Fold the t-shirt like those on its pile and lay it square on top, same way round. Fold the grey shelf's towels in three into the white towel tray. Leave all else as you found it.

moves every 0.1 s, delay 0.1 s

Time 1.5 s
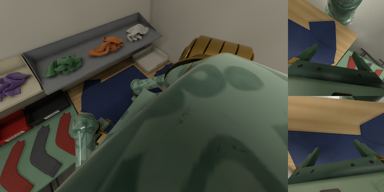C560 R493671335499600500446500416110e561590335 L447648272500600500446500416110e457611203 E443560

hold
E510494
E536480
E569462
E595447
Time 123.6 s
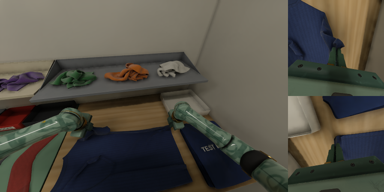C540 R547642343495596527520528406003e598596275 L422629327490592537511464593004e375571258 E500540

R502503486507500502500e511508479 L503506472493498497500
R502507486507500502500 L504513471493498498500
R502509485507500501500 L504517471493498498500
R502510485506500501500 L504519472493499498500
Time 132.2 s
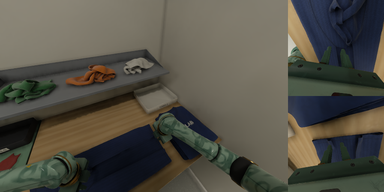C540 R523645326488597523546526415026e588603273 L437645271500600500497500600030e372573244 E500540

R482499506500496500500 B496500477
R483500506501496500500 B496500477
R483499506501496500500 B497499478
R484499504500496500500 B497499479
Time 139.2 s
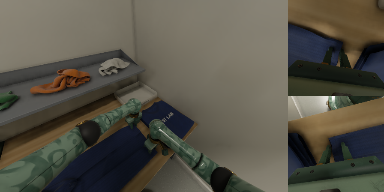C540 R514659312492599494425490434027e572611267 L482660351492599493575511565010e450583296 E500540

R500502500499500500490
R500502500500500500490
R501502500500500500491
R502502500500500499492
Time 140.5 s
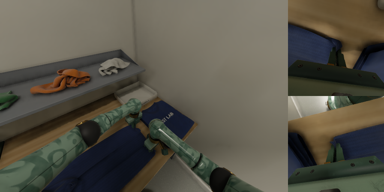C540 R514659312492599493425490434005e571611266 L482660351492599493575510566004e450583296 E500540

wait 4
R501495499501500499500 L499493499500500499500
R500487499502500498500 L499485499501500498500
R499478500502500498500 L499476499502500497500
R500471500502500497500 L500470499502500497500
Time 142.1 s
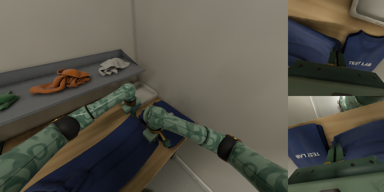C540 R517629314508599507426511434004e579593288 L485628353507599507575490566004e431579298 E500540

R508468507504501495500 L508469507504500494500
R508468508504500494500 L508469506505500494500
R508468508505500494500e502456519 L508468506505500494500
R508468507505500494500e502455517 L508468506505500494500
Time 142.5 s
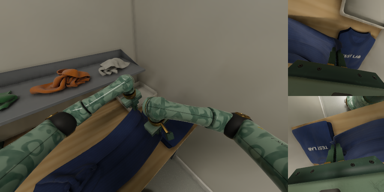C540 R521615318516598514427521435004e583574299 L488615356516598514573479565004e428575300 E500540

R509469507505500494500 L508469506505500494500
R509469508505500494500 L508469507505500494500
R509468508505500494500 L508469507505500494500
R509468507505500494500e500457505 L509468507506500494500
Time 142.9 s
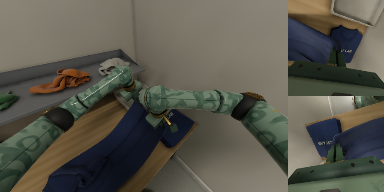C540 R524601321524595522429532438004e583557305 L492601359524595521571468563004e427571301 E500540

R509469508505500494500 L509469507506500494500
R509469508505500494500 L509469508505500494500
R509469509505500494500e498460499 L509469508505500494500
R510469509505500494500 L509470508505500494500
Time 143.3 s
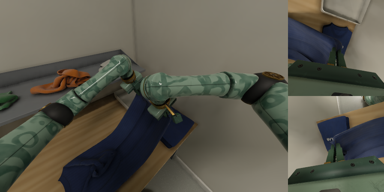C540 R528589325532590529432543440004e583540306 L495588363532590528568457560004e428566303 E500540

R508475506504500495500 L508475506505500495500
R506483504502500496500 L506483504503500497500
R503492502501501498500 L503491502
L500497500501500499500
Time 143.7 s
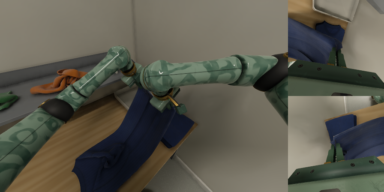C540 R531579327538587533435550442004e583528305 L498579366537587533565450557004e429563304 E500540

hold
hold
hold
R500499500
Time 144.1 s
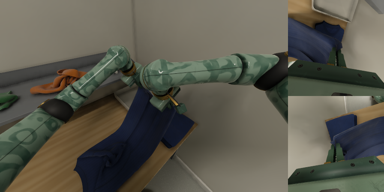C540 R531579327538587533435550443004e583527305 L498579366538586533565449557004e429563304 E500540

hold
hold
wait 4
R494500494 L494500495
R486500489 L487500490
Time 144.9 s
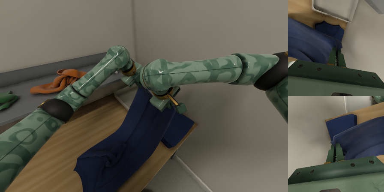C540 R531579327538587533435550443004e583527305 L498579365538586533565450557004e429563304 E500540

R479501484 L480501485501500499500
R476502482 L476502482501500498500
R475503481 L475503481501500498500
R476503481e474499503 L475504481
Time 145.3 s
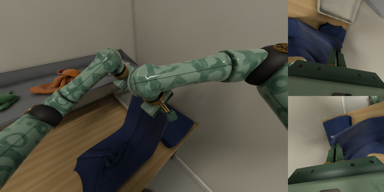C540 R522580321538586533435550443004e575523306 L489580359539585535564447556004e419566301 E500540

R476505482499499501500e476502502 L476506481502500498500e473515483
R476507483499499502500e475501501 L476507482503500496500
R477510483499500502500e477503501 L477510483504501495500
R477510483e477505501 L477510484504501495500
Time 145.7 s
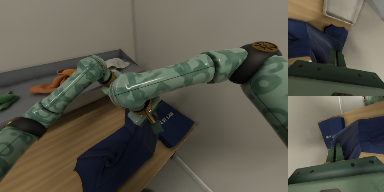C540 R512583313537587532435549442004e563523307 L479582351543582538561443554004e407572293 E500540

R479513482499500501500 L478513483503500496500
R480514483499500501500 L480514483503500496500
R481516484499500502500 L482517484503500496500
R482518485 L482518485503500497500
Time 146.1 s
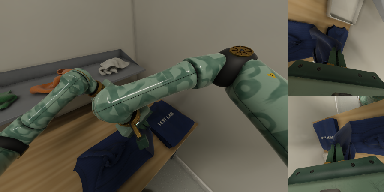C540 R503588306536588531434547442004e553525307 L470588344548577542558436551004e396578282 E500540

R486516488499500501500 L486515489502500498500
R491511492 L491511492501500498500
R497506496 L496506496501500499500
hold
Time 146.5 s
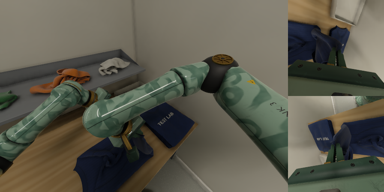C540 R498594301535589530433546441004e546529306 L465594340550574544556433549004e390583271 E500540

R500500499
hold
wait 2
R501499500 L501500500
R502499501 L503500501 B499501501
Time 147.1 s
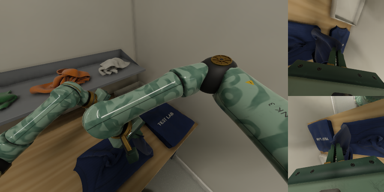C540 R498594301534589530433546441004e546529306 L465594340550574544556433549004e389583270 E500540

R504499502e504503501 L504500503 B498502502
R505499503e507504502 L505499503 B497503503
R506500504500501500500 L506499504500501500500 B496503503
R507500504 L508500506 B495504504
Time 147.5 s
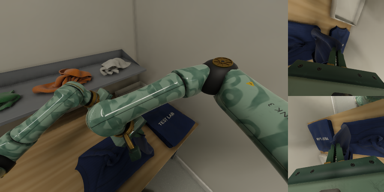C540 R499595303534589530433545441004e548531307 L466595341550574544556433549004e391584272 E500540

R508499505500501500500 L510499507 B494505505
R509499506 L511499507501501500500 B493506506
R510500507501502499500 L512499508501502499500 B492507507
R512500508 L514498509 B491507507
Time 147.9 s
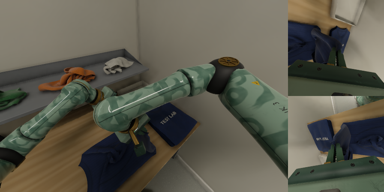C540 R503595305535589529432545442004e552531308 L471595344551574543557433547004e395584276 E500540

R512499508500502500500 L515499510500501500500 B491507508
R514499509 L516499511500502500500 B490508509
R515500509500502500500e518505502 L517499511500502500500 B490509509
R515500510 L518500511500502500500 B489510509
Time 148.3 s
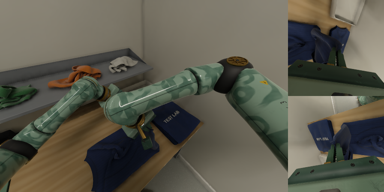C540 R507595308535589528431545444004e557531308 L476595349552574542558433546004e400585280 E500540

R516499510500502500500 L519499512501502500500 B489510510
R517499510500502500500 L520499513 B488510511
R518499510500502499500 L521499513500502500500 B488510511
R519500511500503499500 L521499513500502500500e523500512 B487510511
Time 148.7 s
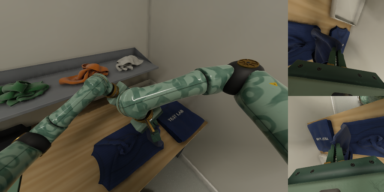C540 R515595314536589527429545446004e566533309 L485595355553574540560433545004e409584287 E500540

R519500511501503500500 L521499513501502500500 B487511511
R519500511501502500500 L522499513501502499500 B487511511
R518499510500502500500e518506498 L522498512500502499500 B487511511
R519499511500502500500 L522499512500502500500 B487511512
